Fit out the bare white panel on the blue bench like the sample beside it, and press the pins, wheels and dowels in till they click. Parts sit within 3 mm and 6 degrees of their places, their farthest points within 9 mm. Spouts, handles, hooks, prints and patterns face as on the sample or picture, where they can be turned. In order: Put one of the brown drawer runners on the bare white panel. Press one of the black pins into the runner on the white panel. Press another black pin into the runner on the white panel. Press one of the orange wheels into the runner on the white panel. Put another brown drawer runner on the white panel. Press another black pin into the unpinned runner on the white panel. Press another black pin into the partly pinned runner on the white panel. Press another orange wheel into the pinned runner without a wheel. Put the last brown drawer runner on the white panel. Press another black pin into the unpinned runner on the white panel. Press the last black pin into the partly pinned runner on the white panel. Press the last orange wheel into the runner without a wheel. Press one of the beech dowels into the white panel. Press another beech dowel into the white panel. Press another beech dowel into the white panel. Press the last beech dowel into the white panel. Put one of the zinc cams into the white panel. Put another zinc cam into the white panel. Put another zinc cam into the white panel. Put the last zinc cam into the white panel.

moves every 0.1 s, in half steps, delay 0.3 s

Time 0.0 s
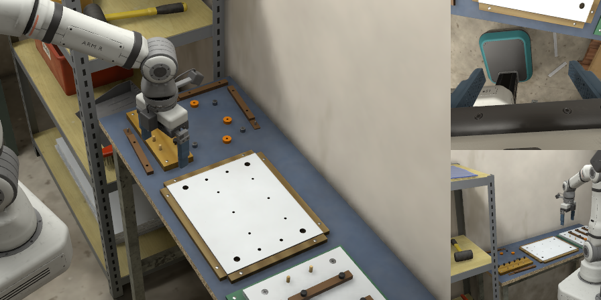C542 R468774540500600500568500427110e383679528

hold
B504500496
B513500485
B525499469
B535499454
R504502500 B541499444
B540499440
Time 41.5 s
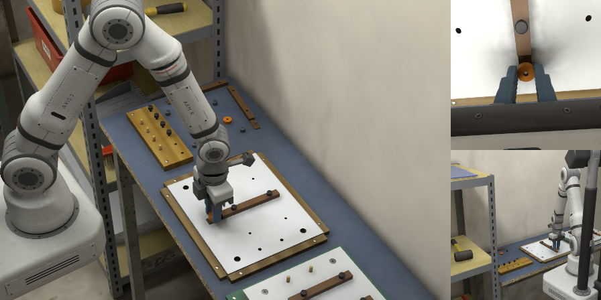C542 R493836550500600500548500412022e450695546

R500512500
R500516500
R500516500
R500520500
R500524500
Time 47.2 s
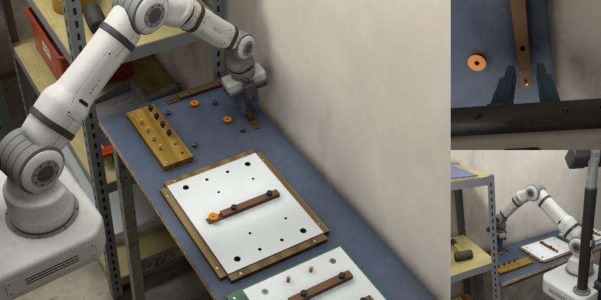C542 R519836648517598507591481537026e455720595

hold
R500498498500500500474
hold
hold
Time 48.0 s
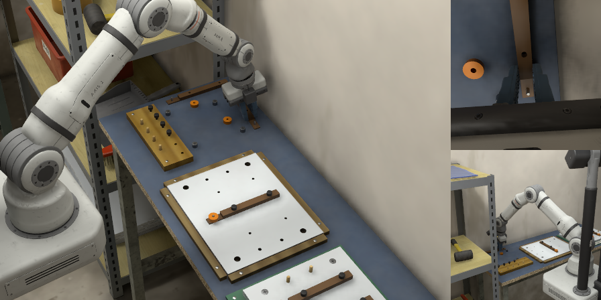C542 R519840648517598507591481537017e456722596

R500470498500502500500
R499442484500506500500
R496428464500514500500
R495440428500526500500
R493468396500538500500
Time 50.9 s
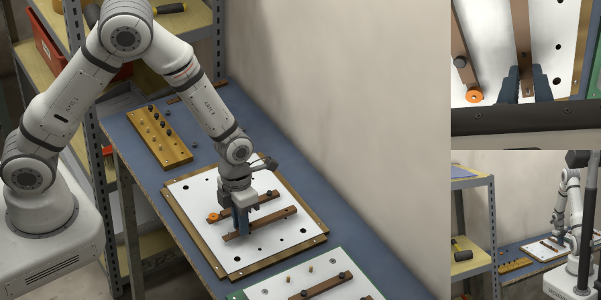C542 R509833536509598484547481414017e454697544

R500514500
R500510500
R500508500
hold
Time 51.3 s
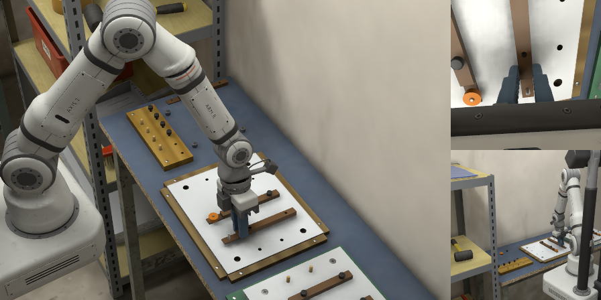C542 R509835536509598484547481414017e455698543

hold
hold
R500500500500500500510
R500500500500500500509
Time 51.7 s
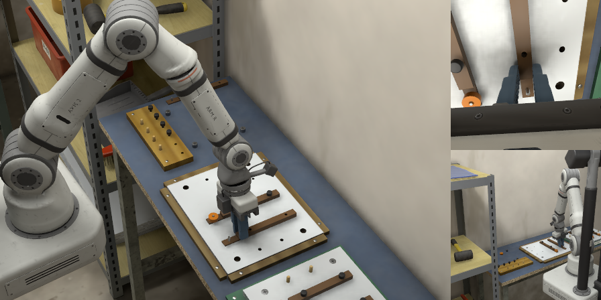C542 R509836536509598484547481414017e456699544

hold
hold
R500498500
R500488500
R498476502
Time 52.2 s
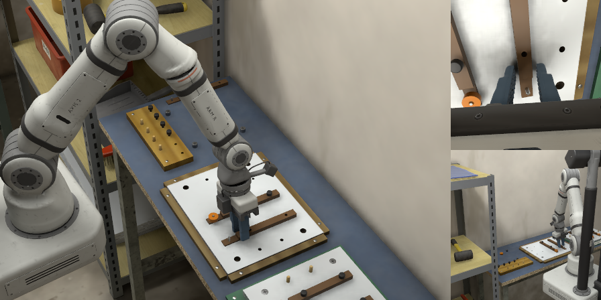C542 R509836536509598484547481414026e456699543

R493460514
R482450533502500502500
R465460568504500502500
R448478597504500504500
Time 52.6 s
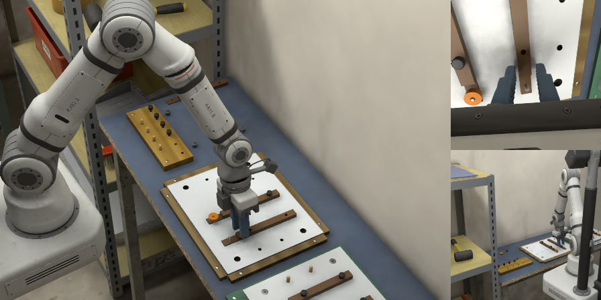C542 R509833536509598484547481414026e454698543

R439494617506500504500
R438498625506500504500
R436500625508500504500
R434502627508500504500
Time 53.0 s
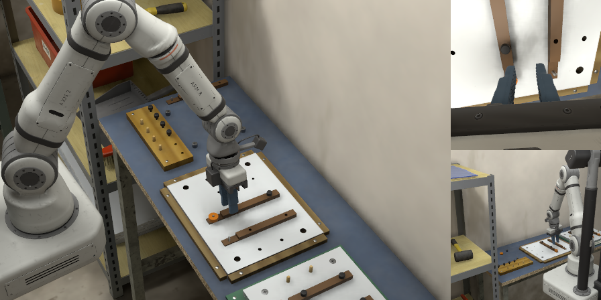C542 R501826551508599486548484413026e446692549

R434502627508500506500
R434502627508500506500
R434500627508500504500
R434500627508500504500
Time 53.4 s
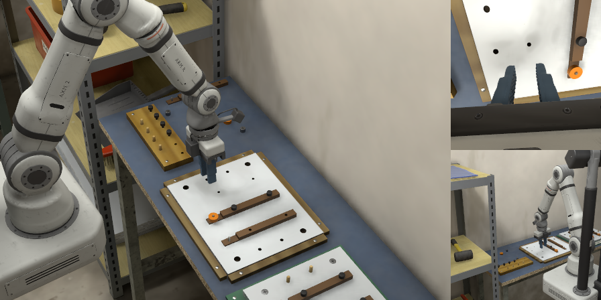C542 R489826577506599490548489413026e439691559

R434500627508500506500
R436502625508500506500
R443504615508500504500
R452506596506500504500
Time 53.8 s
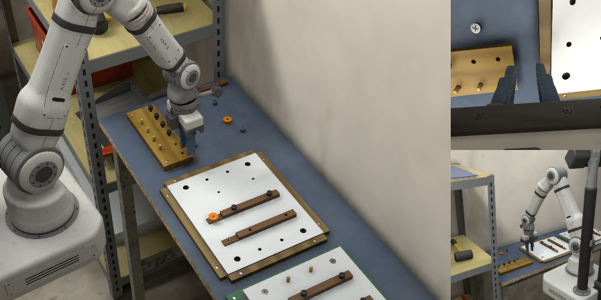C542 R475826602503600495548494413026e434691570

R469506564
R484506533
hold
hold
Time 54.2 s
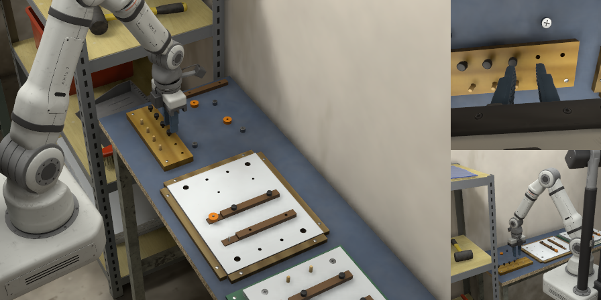C542 R465827624501600499548499412026e429693580

hold
R500506502
R500514502
R500526502
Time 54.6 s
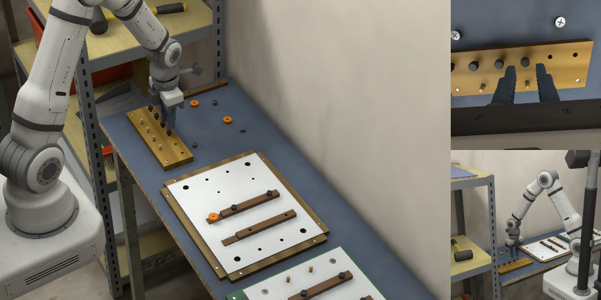C542 R463828626500600500548499412026e429694583

R500532500
R500528500
R500520500
hold
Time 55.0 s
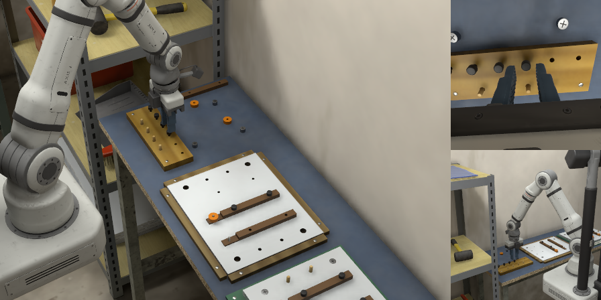C542 R464831626500600500548500412026e430696584

hold
hold
R500500498502502500474
hold
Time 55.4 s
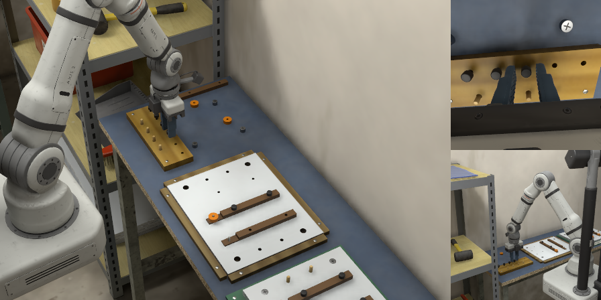C542 R464835626500600500548500412026e432698587

R500500500500500500500
hold
hold
hold
hold
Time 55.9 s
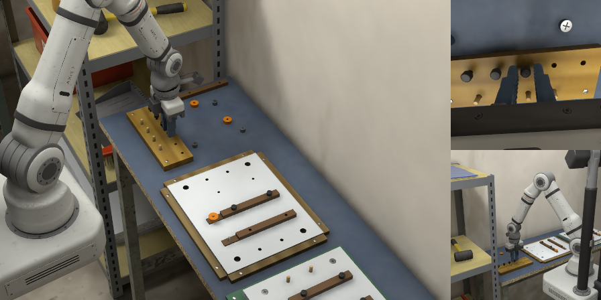C542 R464835626500600500548500412015e432698587

hold
R500484500
R502468496
R509446484
R518438465
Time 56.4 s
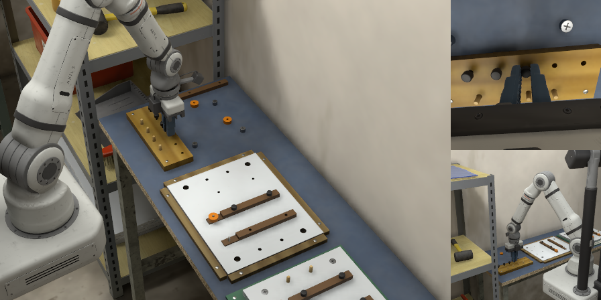C542 R464835626500600500548500412012e432698587

R539452434
R556476405
R569492387
R571498381
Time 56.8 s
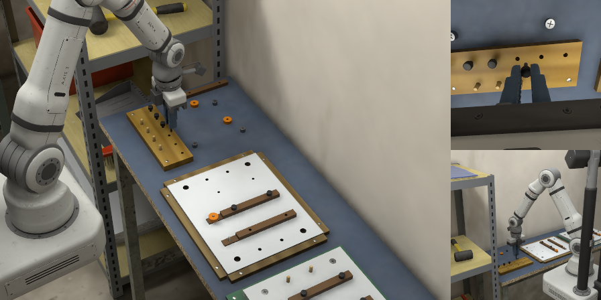C542 R466824622500600500548500412012e429693580

R572500379
R572500377
R574500378
R572500379
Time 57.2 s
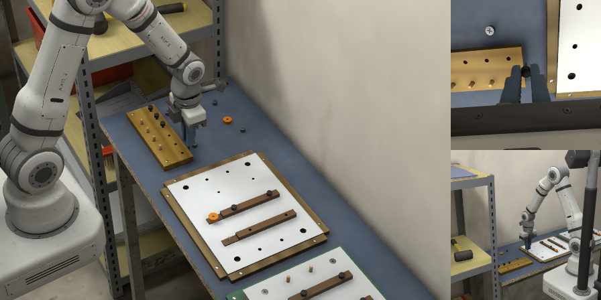C542 R479822599500600501548501412012e432690568

R574500378
R574502376
R574502376
R572504379
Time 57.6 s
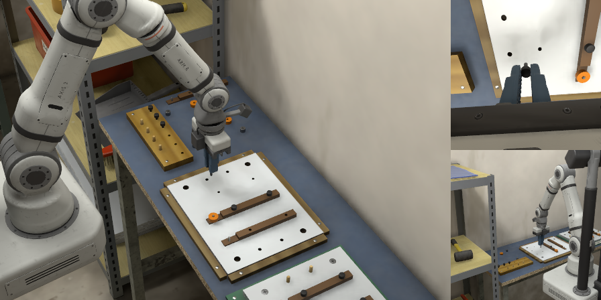C542 R494822575500600501548501412012e439690557

R565510391
R556514407
R537514440
R521512469
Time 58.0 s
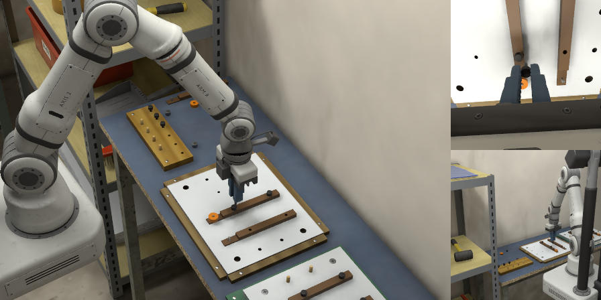C542 R508823550500600501548501412012e447693546

R508506490
R502502498500500500500
hold
hold
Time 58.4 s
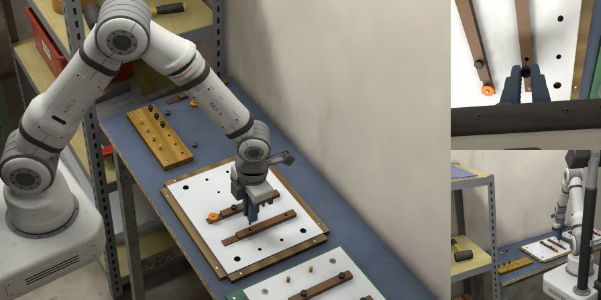C542 R514825539500600500548500412012e453696540

R500510500
R500520500
R500524500
R500522500
R500518500
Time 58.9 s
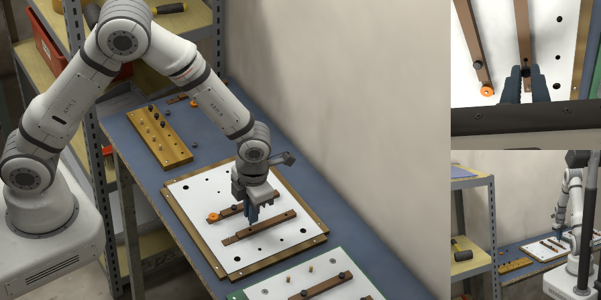C542 R515826539500600500548500412012e454697540

R500518500
R500516500
R500518500
R500520500
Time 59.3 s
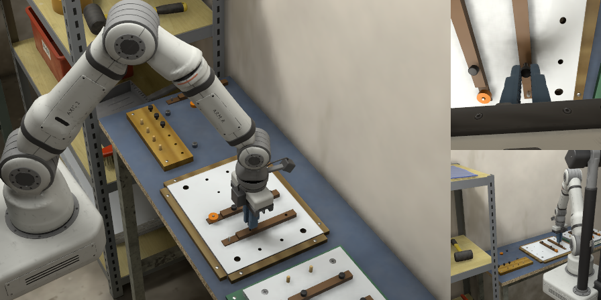C542 R515831539500600500548500412012e457699540

R500518500
R500522500
R500526500
R500522500
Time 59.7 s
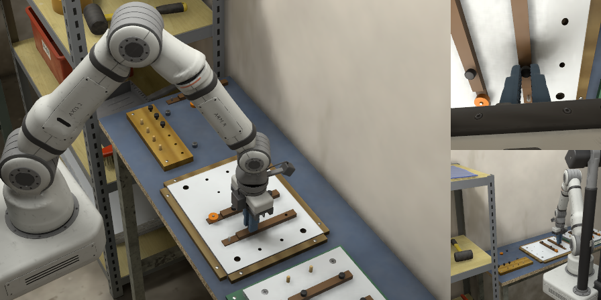C542 R515833539500600500548500412012e458701540

hold
R500510500
R500502500
R500500500
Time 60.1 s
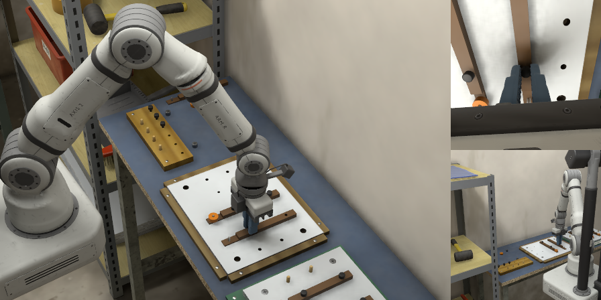C542 R515835539500600500548500412012e460701540

R500498500
hold
hold
hold
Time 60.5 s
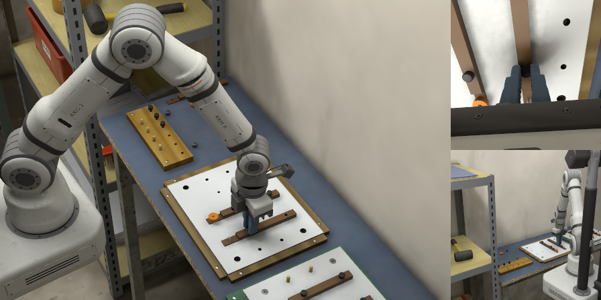C542 R515835539500600500548500412012e459701540

R500498500500500500514
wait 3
R500498500
R500490500
R500480500
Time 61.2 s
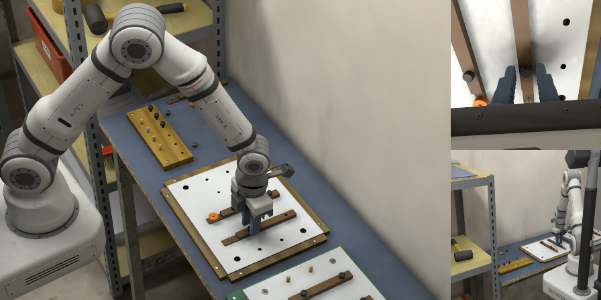C542 R515834539500600500548500412026e459701540

R500468500
R498462502
R493468512
R483484529
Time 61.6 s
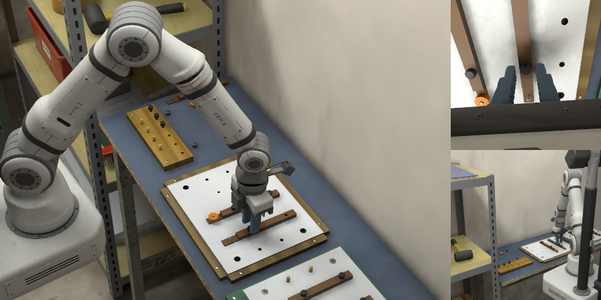C542 R515832539500600500548500412026e458700540

R465494560
R448498589
R435498609
R431500615
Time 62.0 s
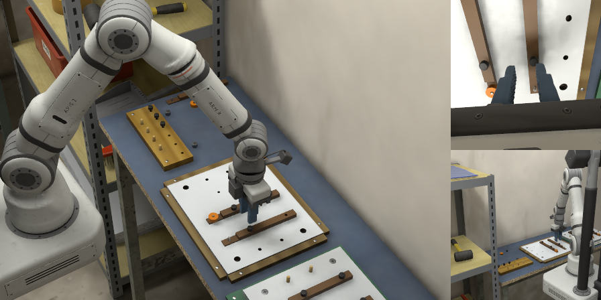C542 R513827543500600500548500412026e453697541

R429500617
R429500617
R429500617
R429500619
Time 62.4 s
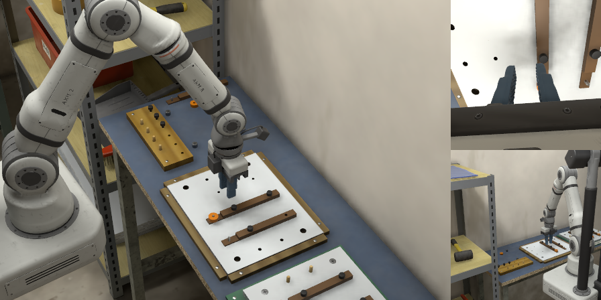C542 R500827565500600500548500412026e447693551

R429500619
R429500619
R429500619
R429500619
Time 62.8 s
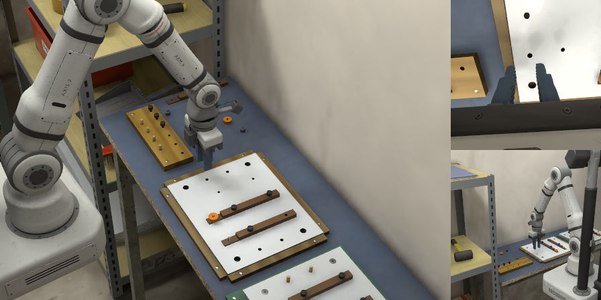C542 R486827589500600500548499412026e440692562

R429500619
R431502617
R439504607
R450506590
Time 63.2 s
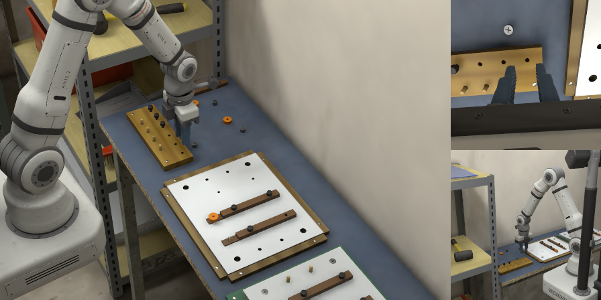C542 R472827613500600500548499412026e433692574

R469506558
R483504529
R494502510
hold
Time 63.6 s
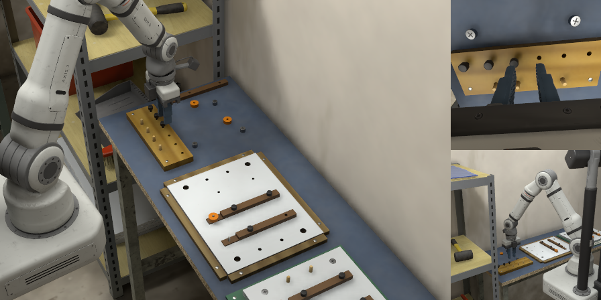C542 R460827633500600500548500412026e427695585

hold
hold
R500504500
R500512500
R500524500
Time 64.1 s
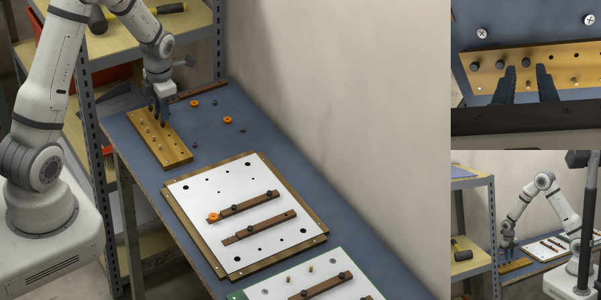C542 R459828635500600500548500412026e427696587

R500532500
R500530500
R500520500
R500510498
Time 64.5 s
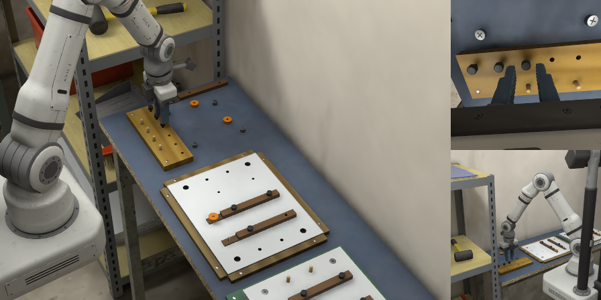C542 R459831635500600500548500412026e428697589

hold
R500500500
R500500500500500500474
hold
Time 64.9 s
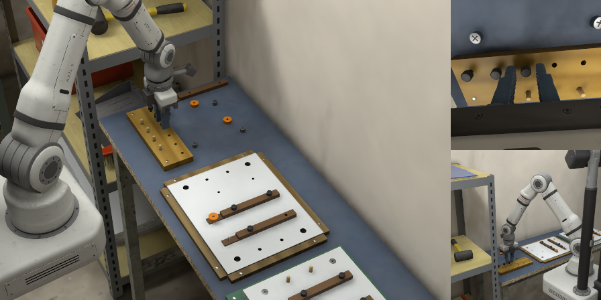C542 R459835635500600500548500412026e429700591

hold
R500498500
hold
hold
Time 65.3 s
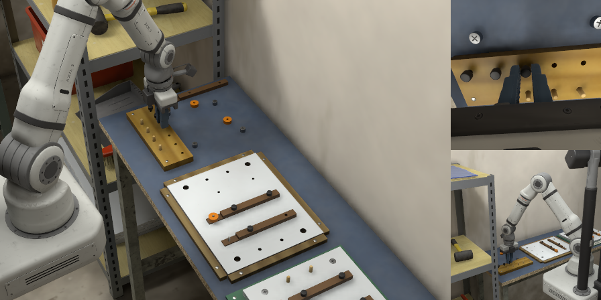C542 R459835635500600500548500412013e429700591

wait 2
R500486500
R502468498
R511446487
R527438471
R552450446
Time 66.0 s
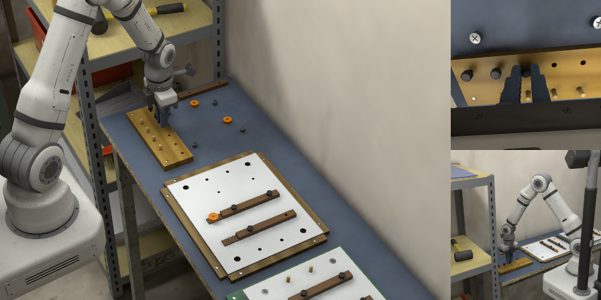C542 R459834635500600500548500412012e429699591

R572474421
R588492406
R593498400
R595500397
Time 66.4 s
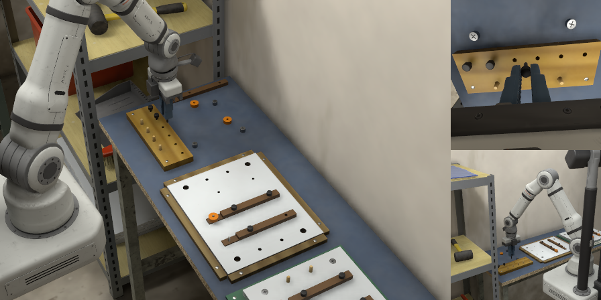C542 R464823629500600501548501412012e427694582

R597500395
R597500395
R597500395
R597500397
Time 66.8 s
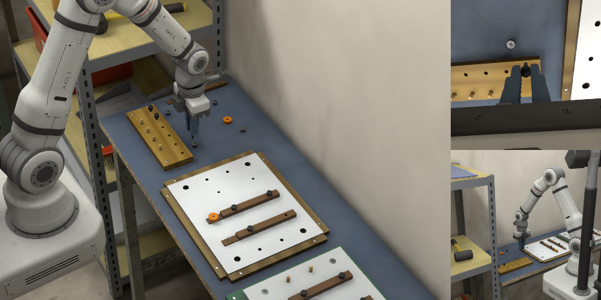C542 R482822610499600501548501412012e435693572

R597502397
R597502397
R595502395
R597500397
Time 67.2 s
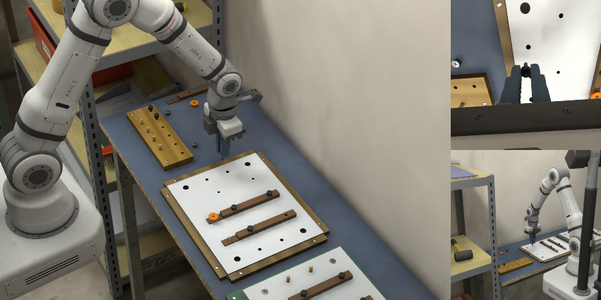C542 R501822588500600501548501412012e445694563

R595504399
R586510408
R572514423
R548514450
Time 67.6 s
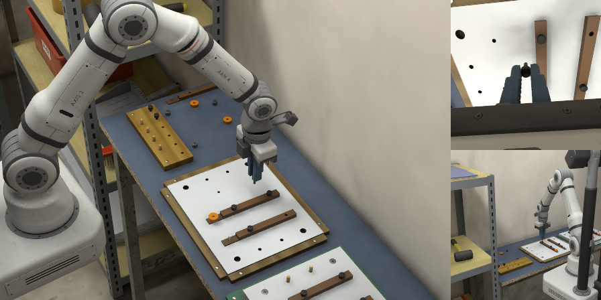C542 R521822567500600501548501412012e455699553

R525510475
R508506494
hold
hold
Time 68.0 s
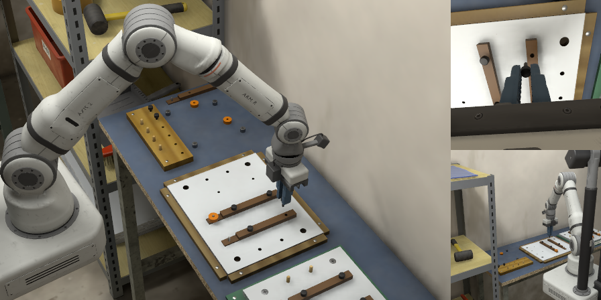C542 R535825552500600500548501412012e464706546

hold
R500508500
R502518498
R502524498
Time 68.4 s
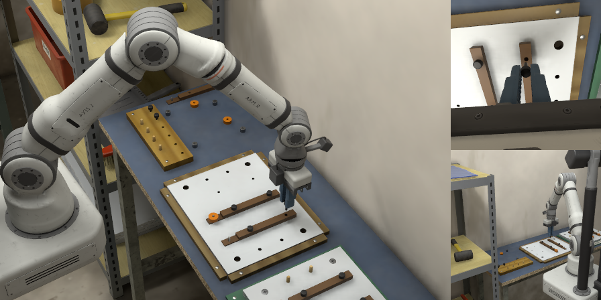C542 R536825551500600500548500412012e465707546

R502522500
R498518500
R498518500
R500518500
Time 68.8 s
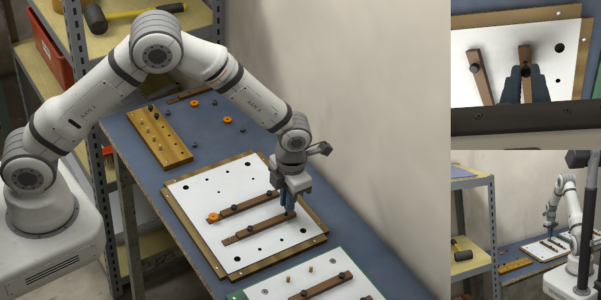C542 R536829550500600500548500412012e467708546

R500518500
R500520500
R500518500
R500520500
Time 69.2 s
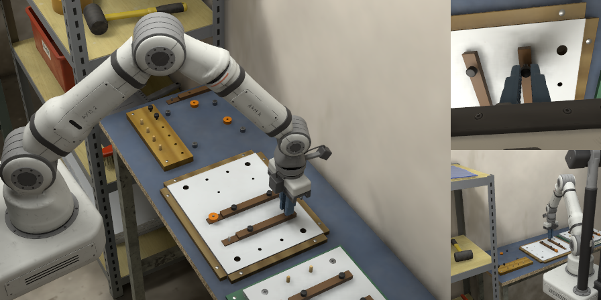C542 R536832551500600500548500412012e468710546

R500524500
R500526500
hold
R500508500
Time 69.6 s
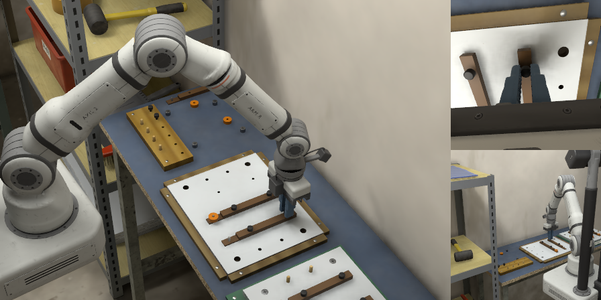C542 R536833551500600500548500412012e469711546

R500500500
R500498500
R500496500
hold
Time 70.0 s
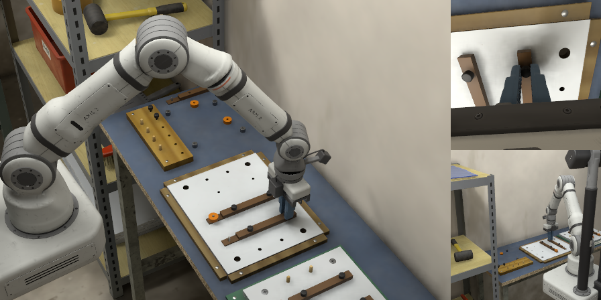C542 R536835551500600500548500412012e470711546

hold
R500496500500500500524
hold
hold
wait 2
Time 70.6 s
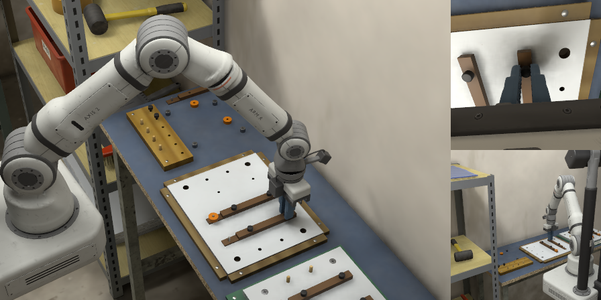C542 R536835551500600500548500412016e470711546

hold
R500494500
R500486500
R500474500
R498462500
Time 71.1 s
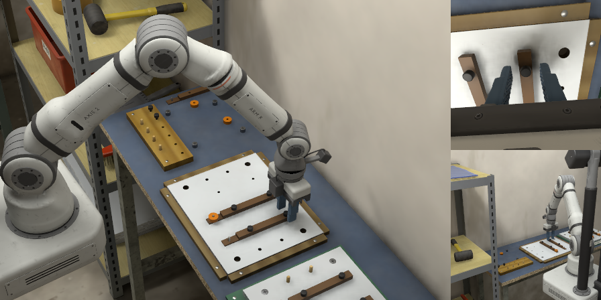C542 R536834551500600500548500412036e469711546

R496462508
R491476522
R480490553
R468498588
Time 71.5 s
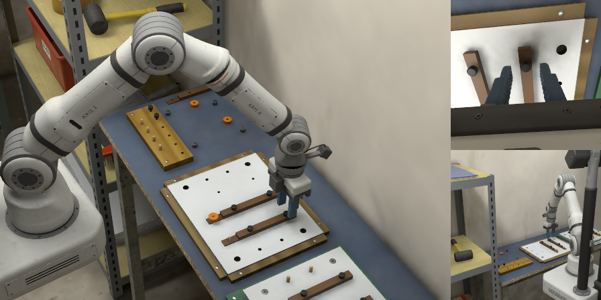C542 R536830551500600500548500412036e467709546

R457500614
R452500626
R452498630
R452500632
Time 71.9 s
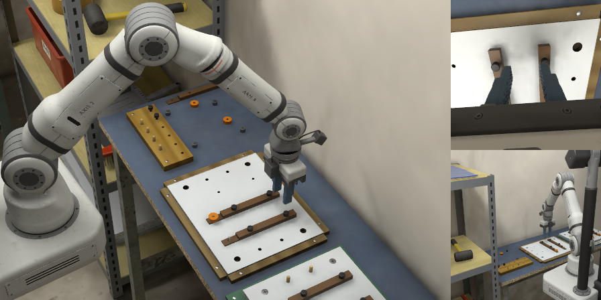C542 R533826560500600500548500412036e464706551

R452500632
R452500632
R452500630
R452500630
